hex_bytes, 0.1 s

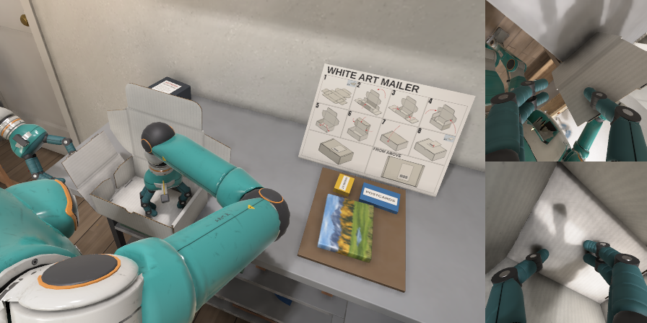R -166 683 576, -3 100 4, -96 -2 -28, 52, tips 0 -35 146, 12 34 147, -12 34 147. L -420 607 622, 77 57 -28, 62 -58 52, 54, tips 0 36 146, 12 -35 146, -12 -35 147. Base. Camera 1503, 3 67 75, 100 -5 0

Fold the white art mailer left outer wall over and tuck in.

8008008008008008009968008008008008008008008008008158248357C17FE8D18DB800800800800800800800800800800800800
